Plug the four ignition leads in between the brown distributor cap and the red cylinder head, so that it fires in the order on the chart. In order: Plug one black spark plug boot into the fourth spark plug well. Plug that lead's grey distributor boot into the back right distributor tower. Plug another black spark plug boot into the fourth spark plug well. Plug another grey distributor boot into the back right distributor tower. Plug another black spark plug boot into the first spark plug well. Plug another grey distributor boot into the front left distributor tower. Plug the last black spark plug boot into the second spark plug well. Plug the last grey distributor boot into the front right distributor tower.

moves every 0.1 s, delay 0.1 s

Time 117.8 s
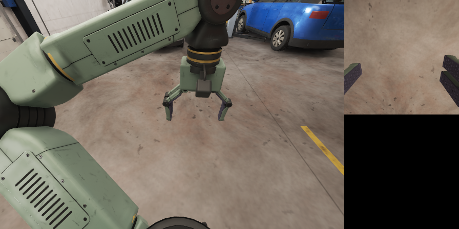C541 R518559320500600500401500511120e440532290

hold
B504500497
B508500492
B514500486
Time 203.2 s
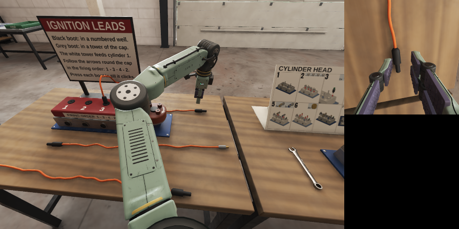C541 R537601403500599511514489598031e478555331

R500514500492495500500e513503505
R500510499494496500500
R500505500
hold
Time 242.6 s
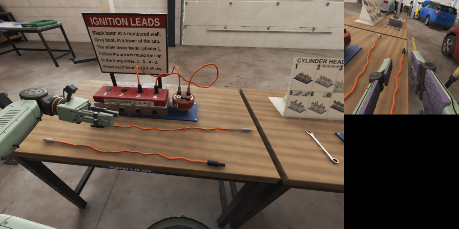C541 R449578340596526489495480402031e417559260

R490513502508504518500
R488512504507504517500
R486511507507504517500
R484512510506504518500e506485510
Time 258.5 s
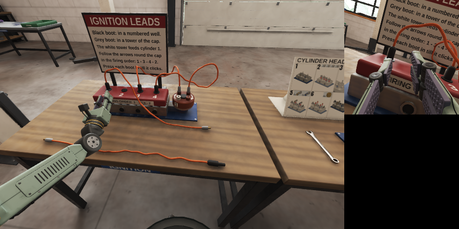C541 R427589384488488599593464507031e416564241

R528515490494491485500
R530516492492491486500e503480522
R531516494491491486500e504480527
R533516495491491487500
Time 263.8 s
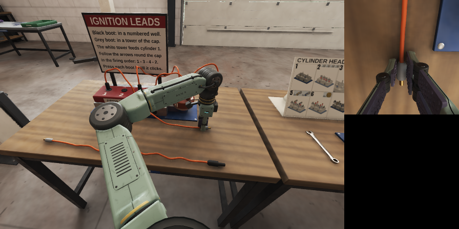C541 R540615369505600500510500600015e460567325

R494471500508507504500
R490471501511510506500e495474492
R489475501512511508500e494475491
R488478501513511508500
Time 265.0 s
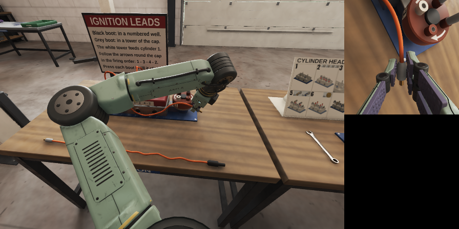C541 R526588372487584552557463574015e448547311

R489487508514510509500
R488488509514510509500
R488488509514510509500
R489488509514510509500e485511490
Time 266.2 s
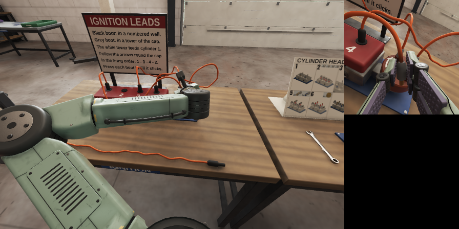C541 R513575384493532595594470517015e432550294

R494499511513508511500
R494501512513508512500
R495503513513508512500
R497507513513508511500
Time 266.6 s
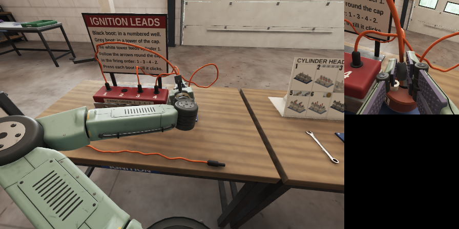C541 R511574390501512599599485501015e429554290

R499512512511507509500
R500515509509505507500
R501515506507504505500
R501512503504503503500
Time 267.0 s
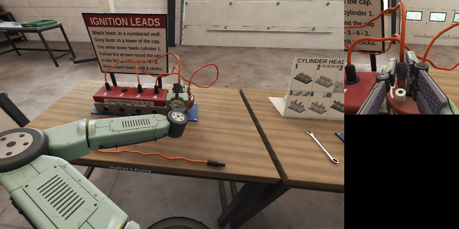C541 R510579394509498600600498491015e427563291

R500505502502502501500
hold
R500500500
hold
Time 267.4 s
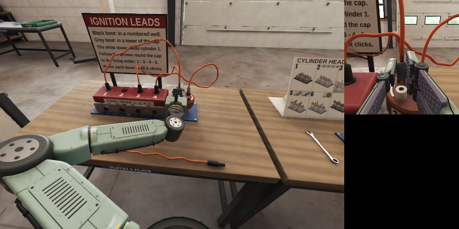C541 R510582395512495599599500488015e426565290

hold
hold
hold
hold
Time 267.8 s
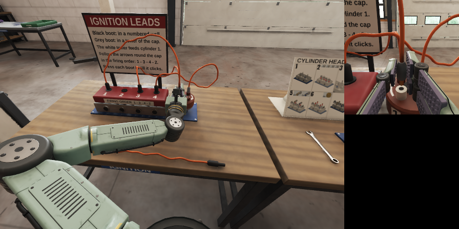C541 R510582395512495599599500488015e426565290

hold
hold
hold
hold
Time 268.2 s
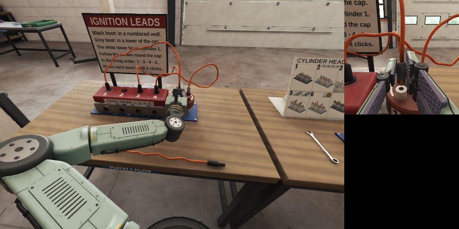C541 R510582395512495599599500488015e426565290

hold
R500501501
R500503501499500500500
R500504502
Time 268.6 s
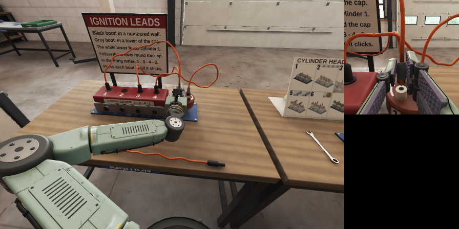C541 R510582395512495599599500488015e426565291

R500503502499500500500
R500503501
R500504501
R500505501
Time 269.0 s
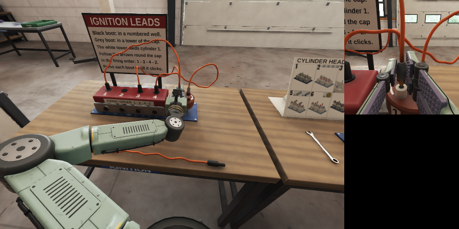C541 R510583396512497599599500488015e427566291

R500505501
R500505500499500500500
R500505500
R500506500
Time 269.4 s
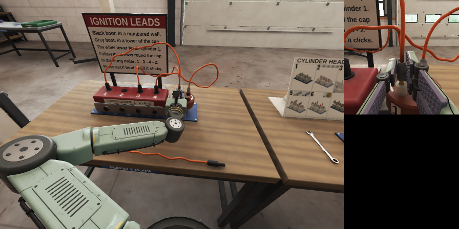C541 R510585396512497599599500488015e427567292

R500507500
R500508501
R500508500498500500500
R500510501
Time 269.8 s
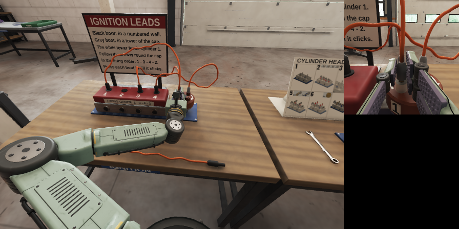C541 R510587396512497599599500488015e427569292

R500511501
R500513501
R500512500
R500508500
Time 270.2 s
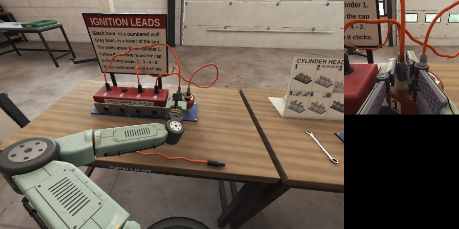C541 R510588396511496599599500489015e427570292

R500506501498500500500
R500504500
R500501500
R500499500
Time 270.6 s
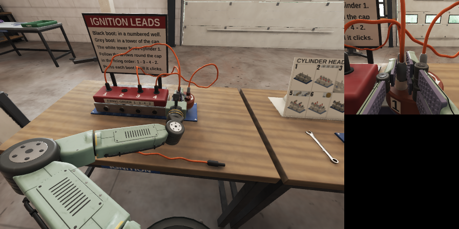C541 R510588396511496599599500489015e427570292

R500498500
R500497500500500500500
hold
hold
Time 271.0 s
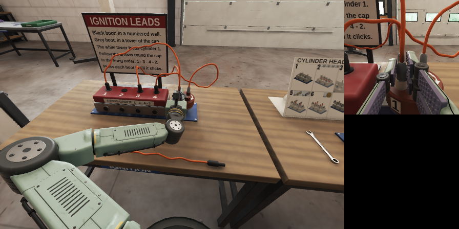C541 R510588396511498599599500489015e427568291

R500499500500500500500
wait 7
R500500500500500500516
R500499500
R501498499501500500500
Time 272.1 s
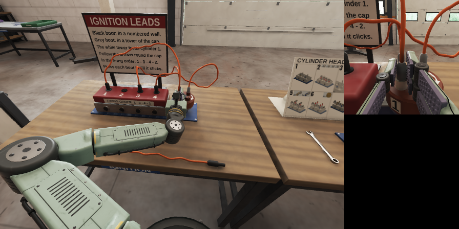C541 R510587396511498599599500489020e427568292

hold
hold
hold
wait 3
R499500492
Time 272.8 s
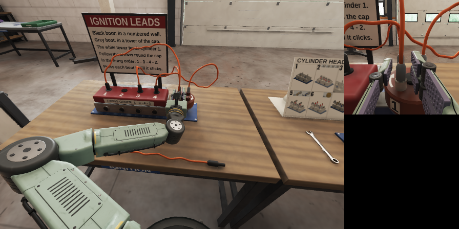C541 R511587396511497599599500489031e427569292

R498500482
R497500477496499498500
R496500478492496496500
R498499486489494494500
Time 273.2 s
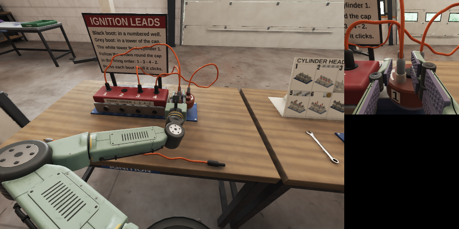C541 R510587388510501599599497490031e425566287

R500498496486493493500
R503496499485492492500
R504495496486491491500
R505496492486491491500
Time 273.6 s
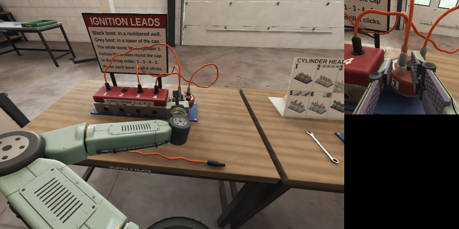C541 R510586385501520598599485502031e428558291

R507496489486491491500
R508496486486491491500
R510497483486491490500
R510499480486490490500
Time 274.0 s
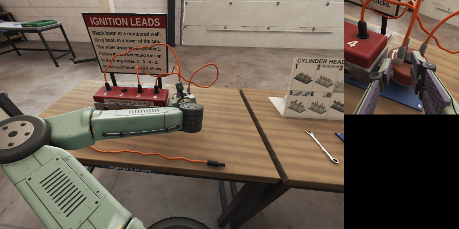C541 R513584380492540591595474519031e433553296

R511500478486490491500e514490514
R511501477486490491500e513491513
R512502474486490490500
R513503473486490491500
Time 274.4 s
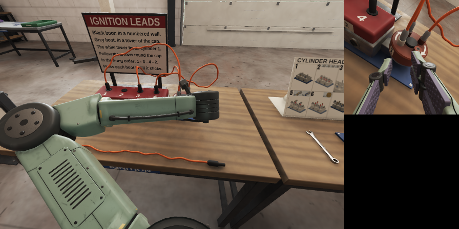C541 R518584370487560579586467539031e438550302

R513504472487490491500
R514504471487489491500
R514505470486489491500
R514506470486489491500e513495511
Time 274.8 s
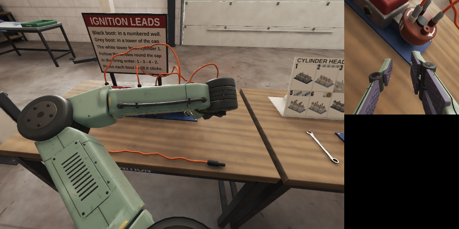C541 R523586358486575564574465558031e444550308

R514507470487489491500e511484503
R514507470487488492500e511482502
R514508470486488492500e510493506
R514509471486489491500e509502508
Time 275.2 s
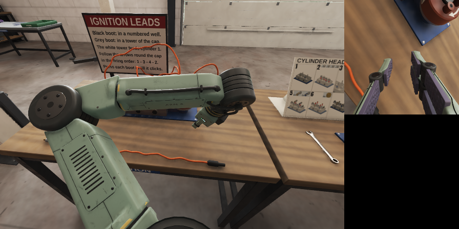C541 R529589344487588546559470575031e449545310

R514509472487489492500e507504508
R514510473487488492500e508506509
R514511473486487492500e506507508
R513513475486488493500
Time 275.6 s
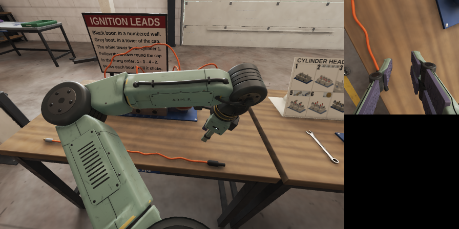C541 R535593332492596526541480589031e451547314

R511515478486488494500
R508517483488489494500
R506519489490490495500
R503519494492492497500
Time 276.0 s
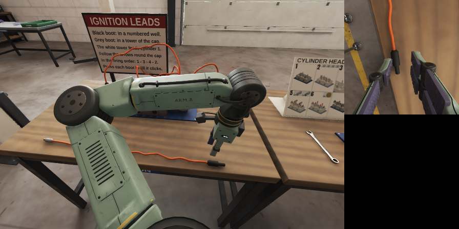C541 R540599323498600507524494597031e452553316

R501518498495494498500
R500512500497496499500
R500505500
Re499497499
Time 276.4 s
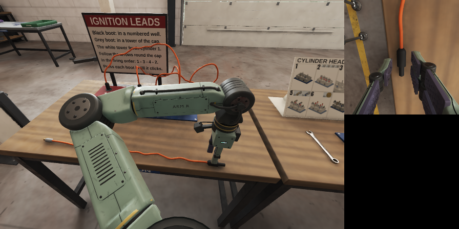C541 R540605323500600500516500599031e451556317

hold
hold
hold
hold
hold
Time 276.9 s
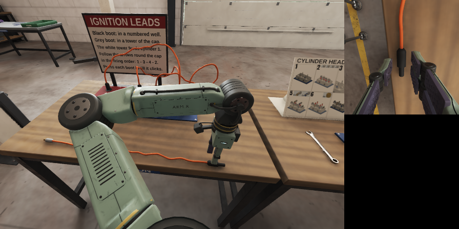C541 R540606323500600500516500599031e451556316

R499500500
hold
hold
R500509500
R501519500
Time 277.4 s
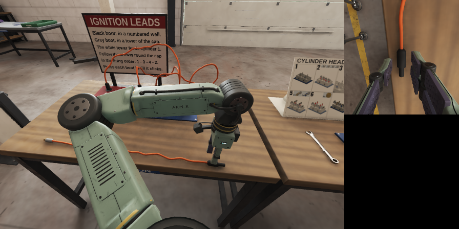C541 R540607323500600500516500599031e451557316

R501523500
R500520500
R500515500
R500510500
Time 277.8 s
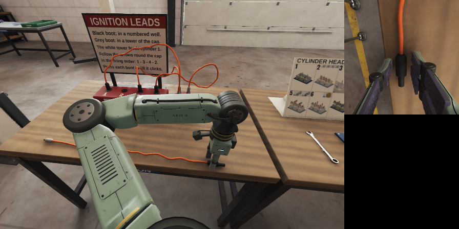C541 R540616323500600500516500599031e450561317

R500505500
R500502499
hold
hold
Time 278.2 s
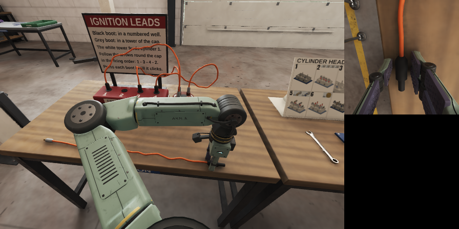C541 R540617322500600500516500599031e450562318

R500500500500500499469
hold
hold
hold
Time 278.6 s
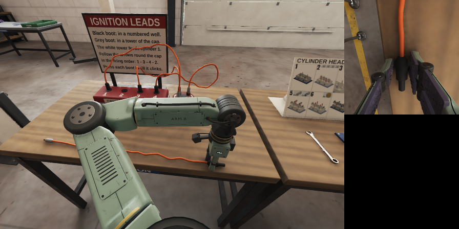C541 R540617322501600500516500599019e450562317

hold
hold
hold
hold
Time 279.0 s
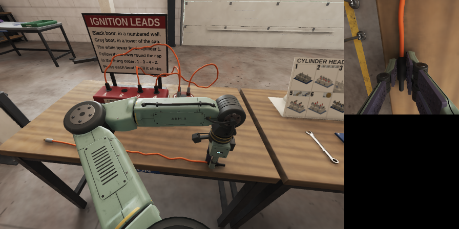C541 R540617322501600500516500599013e450562317

R500499500
R500493499e500492498
R500484499501500500500
R501473505504502499500
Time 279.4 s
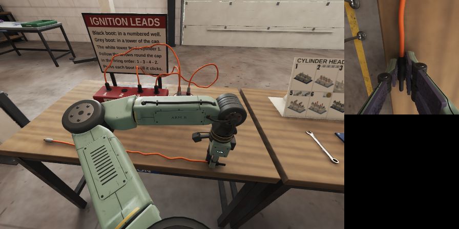C541 R540614322501600500516499599012e450559317

R502464513508504498500
R503458521512505498500
R504455526515506497500e501479493
R504454529516506497500e500480492
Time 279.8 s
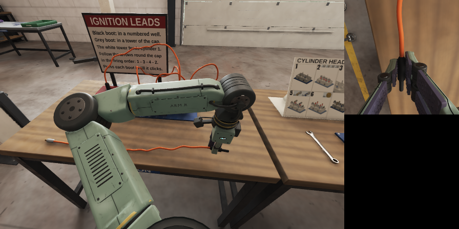C541 R541596330505599516523483596012e450552314

R504453529516506497500e500482492
R503453530516506497500e500485493
R502453529516505497500e499487493
R500453529516505498500e499488493
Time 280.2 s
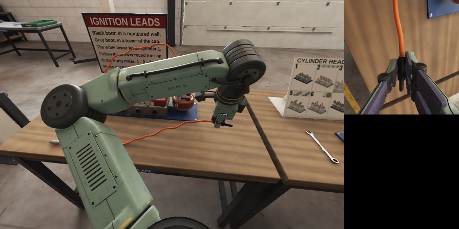C541 R543576343511592538530460587012e449546311

R499454529516505498500e498490493
R498453530517505498500e498491493
R497453529517505498500e498492493
R495453528517504499500e497493493
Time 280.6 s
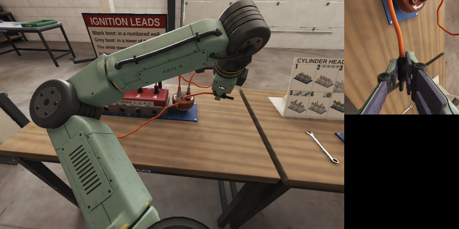C541 R542556355517580557534441573012e449542308

R493453528516504500500e497494494
R491453528517504500500e497495494
R488454528517504501500e495496493
R483456528517503503500e493497491
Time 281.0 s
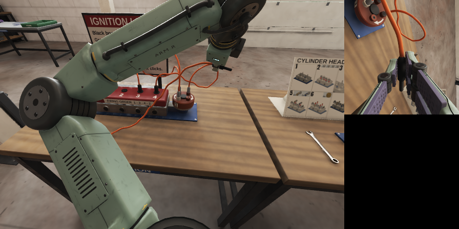C541 R538535367521565573539426554012e448539306

R477458528517502504500e492498490
R470463526517500506500
R464468524516499508500
R458474522515498511500
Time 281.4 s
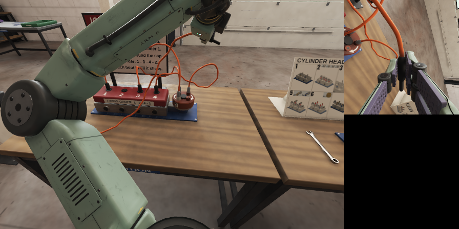C541 R526519379517547586546419535012e443539301

R453478521515497513500e482503480
R451483518513496514500
R448487516512495515500
R448493514510495515500
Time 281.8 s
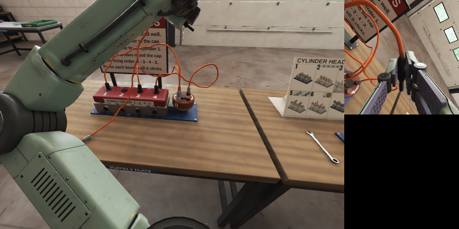C541 R505511387504532595561424523012e436542293

R446497513509495515500e481511477
R447501511508496516500e481512475
R447505510507497516500e481516476
R447511509506497516500e482520477
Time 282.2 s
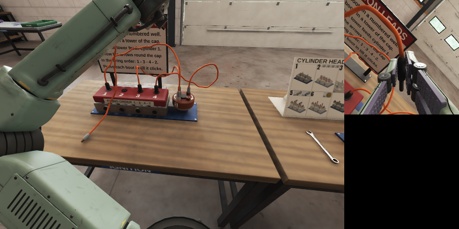C541 R482511392492520598576438519012e427547283

R449516508504497516500e483522478
R451523508503498516500e484524477
R456528508502500515500e485525477
R461536508501501514500e487528479
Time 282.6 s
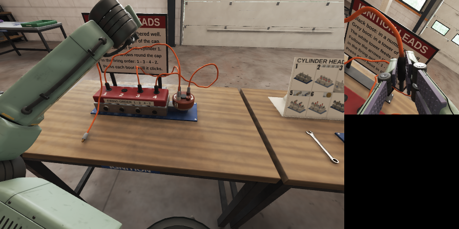C541 R461521395486513598588457518012e421557273

R466541507500502513500e489529480
R470546507499502511500e491530482
R475547508499503510500e493528484
R480548509499504510500
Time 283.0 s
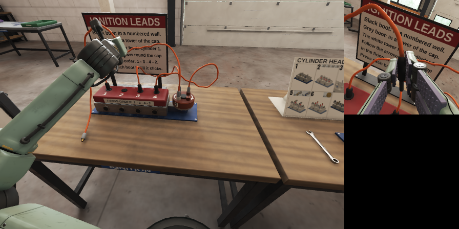C541 R448539399487511599595472515012e417570266

R482550510499504510500
R483550511499505509500
R485550513499506508500
R487550515501507508500
